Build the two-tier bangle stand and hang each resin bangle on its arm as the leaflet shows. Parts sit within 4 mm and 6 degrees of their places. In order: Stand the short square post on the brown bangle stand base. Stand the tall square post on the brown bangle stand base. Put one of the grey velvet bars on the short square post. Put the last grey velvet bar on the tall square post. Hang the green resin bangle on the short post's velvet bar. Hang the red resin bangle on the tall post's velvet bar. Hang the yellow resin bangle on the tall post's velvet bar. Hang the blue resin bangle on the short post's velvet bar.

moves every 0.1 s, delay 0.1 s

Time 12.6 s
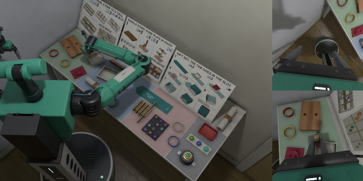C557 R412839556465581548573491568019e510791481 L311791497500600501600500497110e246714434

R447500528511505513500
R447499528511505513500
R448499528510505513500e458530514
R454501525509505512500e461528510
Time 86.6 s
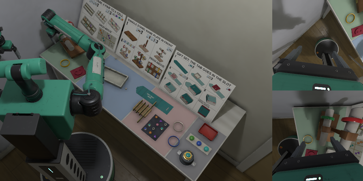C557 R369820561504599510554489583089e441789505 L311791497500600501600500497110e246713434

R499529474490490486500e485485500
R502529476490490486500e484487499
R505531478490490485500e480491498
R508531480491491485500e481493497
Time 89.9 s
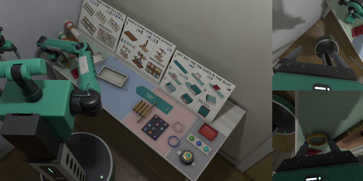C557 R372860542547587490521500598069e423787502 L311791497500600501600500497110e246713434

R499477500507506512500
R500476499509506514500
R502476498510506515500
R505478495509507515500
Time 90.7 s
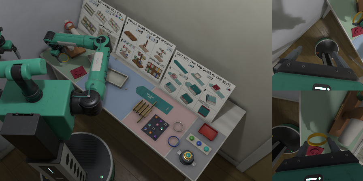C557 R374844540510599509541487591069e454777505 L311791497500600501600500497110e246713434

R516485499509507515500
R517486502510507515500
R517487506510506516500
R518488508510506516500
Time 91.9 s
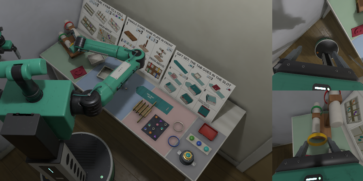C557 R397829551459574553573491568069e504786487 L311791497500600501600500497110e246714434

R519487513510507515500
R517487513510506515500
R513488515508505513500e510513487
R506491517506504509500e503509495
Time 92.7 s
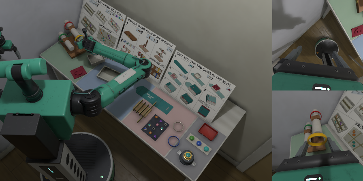C557 R404822563450550571582501557069e513796477 L311791497500600501600500497110e246713434

hold
hold
R499499502501500500500
R497499506
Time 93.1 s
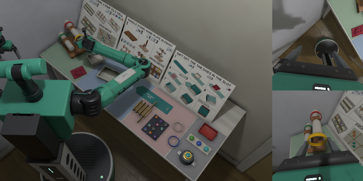C557 R404822564450550571582501557069e512796478 L311791497500600501600500497110e246713434

R493500512501500499500
R490500517501501499500
R487500519
R487500519
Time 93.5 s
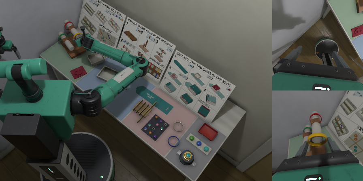C557 R401823570451549572582499557069e508796481 L311791497500600501600500497110e246713434

R489501516
R492503511e488499509
R496504505
R498503501500500500520
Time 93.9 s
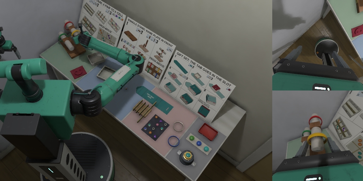C557 R396824576451549572583499556069e502797486 L311792497500600501600500497110e246713434

hold
hold
hold
hold
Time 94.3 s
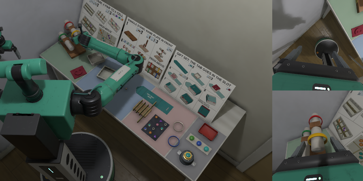C557 R396825576451549572583499556089e501797486 L311791497500600501600500497110e246713434

R501499499
hold
hold
R505497493
R510495486
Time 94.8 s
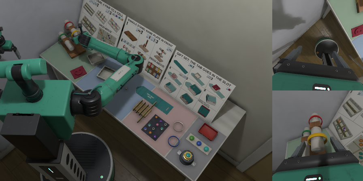C557 R396825576451549572583499556089e501797486 L311791497500600501600500497110e246713434

R518493475499500500500
R525493466497501500500
R533497460494502499500e532490475
R537502458490504499500e533487473
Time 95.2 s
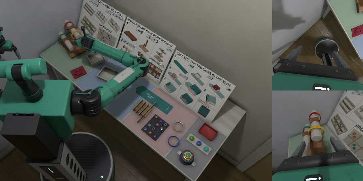C557 R404822565452551571583501555089e509796480 L311791497500600501600500497110e246713434

R539506457488505499500e532486471
R539509456487505499500
R540508456486505499500
R541508455485505499500
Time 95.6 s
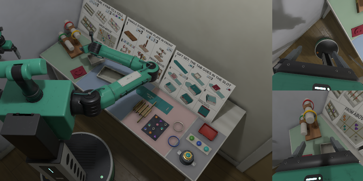C557 R420825547457563565587509549089e523791467 L311791497500600501600500497110e246713434

R541508455486505499500
R540508455486505498500
R540509455486505498500e522485460
R540508455485505499500
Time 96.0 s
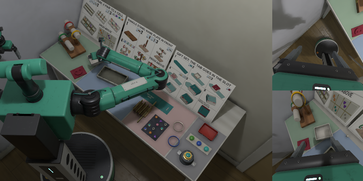C557 R437828529463576554590516540089e534787451 L311791497500600501600500497110e246713434

R540508455485506499500
R540507455486506499500
R539507455486505499500
R540508454486505499500
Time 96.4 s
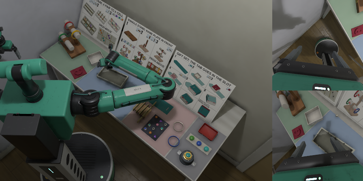C557 R453832510467585541593522528089e542781432 L311791497500600501600500497110e246713434

R540508454486505498500
R540507455486505498500
R539507455485505499500
R539507455485505499500
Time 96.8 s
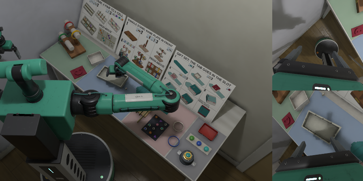C557 R470835492471592526595525516089e546776410 L311791497500600501600500497110e246713434

R539507455486505499500
R540506454486506499500e494488453
R540506454485506499500e493489455
R539506455486505498500e491489461
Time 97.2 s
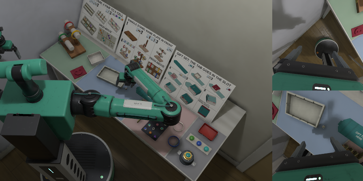C557 R486838472473596509596527503089e545770389 L311791497500600501600500497110e246713434

R539506455486505498500e490486463
R539506455486505499500e489488466
R539506455486505499500
R539506455486505499500
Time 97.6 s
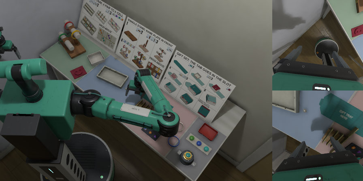C557 R502840454474596492596525491089e540765373 L311791497500600501600500497110e246713434

R539506455486505498500
R539505455486505498500
R539505455486505498500e490488485
R539505456486506499500e492490489
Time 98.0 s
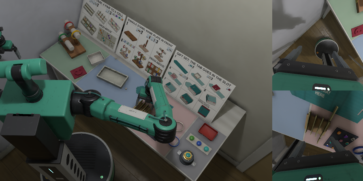C557 R518843435475593475596521479089e535758363 L311791497500600501600500497110e246713434

R539505455486506499500e494491494
R539504455486505499500e495488495
R539505455486505498500e497490499
R539505456486505498500e499492503
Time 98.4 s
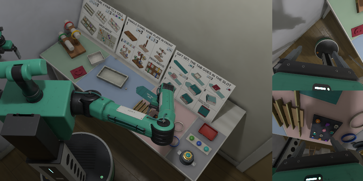C557 R534845416472587460594515468089e532754358 L311791497500600501600500497110e246713434

R539504456486505498500e501493506
R539504456486505499500e503496508
R538504457486505499500e504497509
R535504460488504498500e505499510
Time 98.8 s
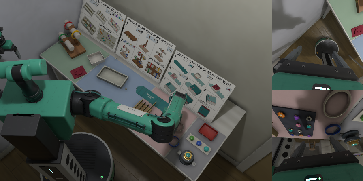C557 R550847398469578445591507459089e532751360 L311791497500600501600500497110e246713434

R526503470491503498500
R516502480494502499500
R507501491
R502499497
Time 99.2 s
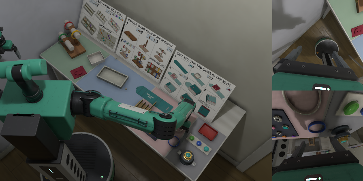C557 R560848386467571438589501454089e533750363 L311791497500600501600500497110e246713434

R500499499499499499500
hold
hold
R499499500
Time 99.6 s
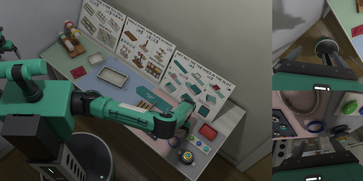C557 R560848386468571437589499455089e534750364 L311791497500600501600500497110e246713434

hold
R498499500
R498499501
hold
hold
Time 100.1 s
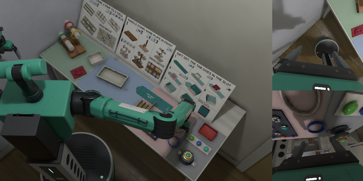C557 R560848387468571437589499455089e534750364 L311791497500600501600500497110e246713434

hold
R499504498
R500510498
R500517499
R501521499e506511508
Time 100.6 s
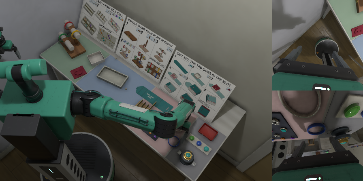C557 R560851386468571437589499455089e534751365 L311791497500600501600500497110e246713434

R500520499501500500500
R500516499
R499511499
R499507499500500500500
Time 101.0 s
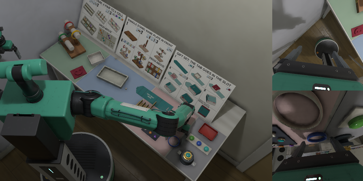C557 R560859386468571437589500455089e537755368 L311791497500600501600500497110e246713434

hold
hold
hold
hold
R499499500500500500460
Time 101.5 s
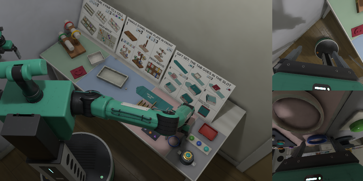C557 R560861386468571437589500455089e537756369 L311791497500600501600500497110e246713434

R499499500500500500460
R499499499500500500460
R499499499500500500490
R499498499500500500490
R499492499500500500490
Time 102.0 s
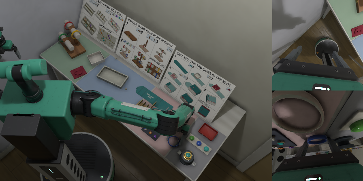C557 R560861386468571437589500455069e537756369 L311791497500600501600500497110e246713434

R499484499
R499472499501499500500
R498463501503499500500e487486479
R492461506506497500500e484486474
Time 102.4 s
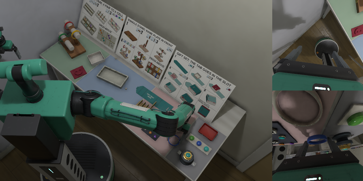C557 R560855386468571437589500455069e535753367 L311791497500600501600500497110e246713434

R485466513508496501500
R475477522510495501500
R467488531511494501500
R461496536511494501500e496504491
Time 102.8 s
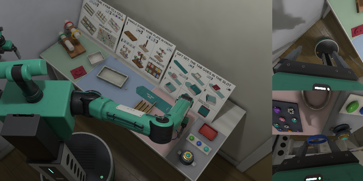C557 R554841392471578444592505460069e529747357 L311791497500600501600500497110e246713434

R458500539512494502500e499508494
R456501539512495502500e502510499
R456501540512495501500e504510502
R456501540512495501500e506512505
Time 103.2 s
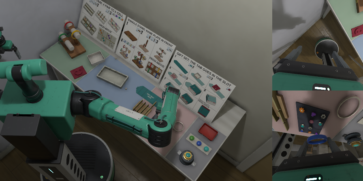C557 R538841408475586455595512470069e528749355 L311791497500600501600500497110e246713434

R456501540512494502500e508512508
R456501541512494502500e511514513
R456502541512494501500e513515516
R457501540512495501500e513515520
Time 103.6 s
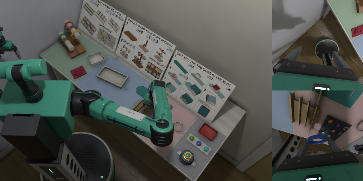C557 R520842426477592467597517481069e532754358 L311791497500600501600500497110e246713434

R457501540512494502500e514516525
R456501541512494502500e516517528
R456500541512494501500e516517535
R456500540512495501500e515517539
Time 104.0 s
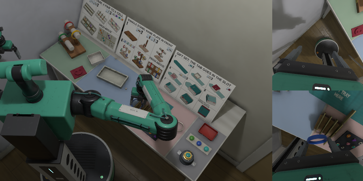C557 R503843443478596481598521493069e538761368 L311791497500600501600500497110e246713434

R457501540512494502500
R457501541512494502500
R456500541512494501500
R456500541513495501500
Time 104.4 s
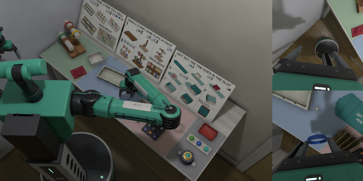C557 R485843461478597495597522505069e544768386 L311791497500600501600500497110e246713434

R456500541513494501500
R456500540512494502500
R456500540512494502500
R457500541512494501500
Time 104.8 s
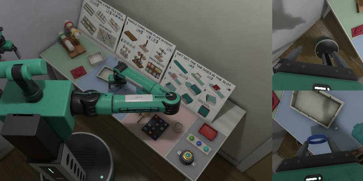C557 R467843478476597510596522517069e546776409 L311791497500600501600500497110e246713434

R457499541512494501500e488517560
R457499541512494501500
R457499540512494501500
R456500540512495501500
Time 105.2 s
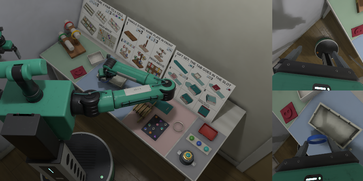C557 R449843496474594523594519529069e542783434 L311791497500600501600500497110e246713434

R456499541513495502500
R456499541512494502500
R457499541512494501500e472513544
R457499541512494501500e469512542
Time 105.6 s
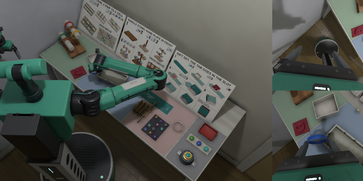C557 R430843513470588536591515539069e532791455 L311791497500600501600500497110e246713434

R457499541513494501500e466513539
R457500540512494501500e465514536
R456499540512494501500e466513533
R457499540512495501500e464512531
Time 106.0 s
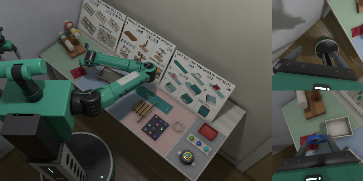C557 R412843530465581547587509549069e518796471 L311791497500600501600500497110e246713434

R459499539511495501500e465512527
R465499536509496501500e468508523
R471499531507497501500e472505519
R481500522
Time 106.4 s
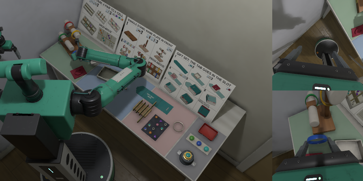C557 R395843546460573556583502556069e504800483 L311791497500600501600500497110e246713434

R490500514502500500500
R497499506
hold
hold
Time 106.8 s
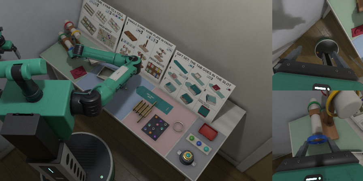C557 R389843553459571558582500557069e498800487 L311791497500600501600500497110e246713434

R501500500
hold
R500500502
R498499505
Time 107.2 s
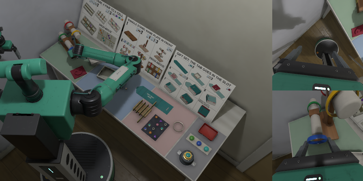C557 R389843554460571558582500557069e498801487 L311791497500600501600500497110e246713434

R494499512
R491499517501499500500
R488500520
R487501519
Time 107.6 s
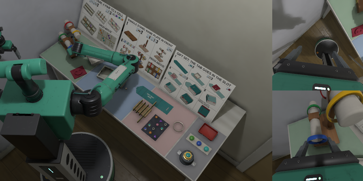C557 R387844559459571558582500558069e495801489 L311791497500600501600500497110e246713434

R489502515
R493503510
R497503505
R499502502500501500520
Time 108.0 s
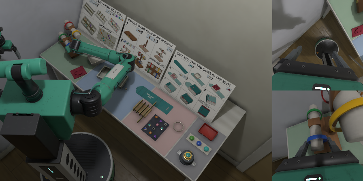C557 R382845566459571558581500558069e489801492 L311791497500600501600500497110e246713434

R500501500
hold
hold
hold
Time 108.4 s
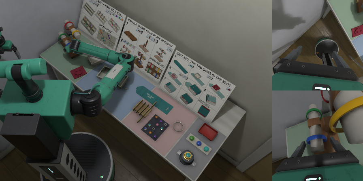C557 R382846566460571558582500557089e488802493 L311791497500600501600500497110e246713434

hold
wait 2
R502499498
hold
R502499498
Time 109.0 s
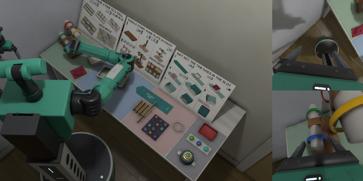C557 R382846566460571558582500557089e488802492 L311791497500600501600500497110e246713434

hold
hold
R503495496e503495500
R507490491
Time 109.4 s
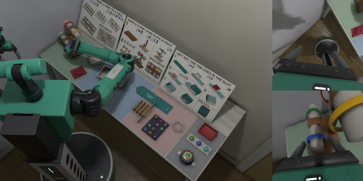C557 R382846566460571558582500557089e488802492 L311791497500600501600500497110e246713434

R513483484
R518480478
R525483474
R531491472
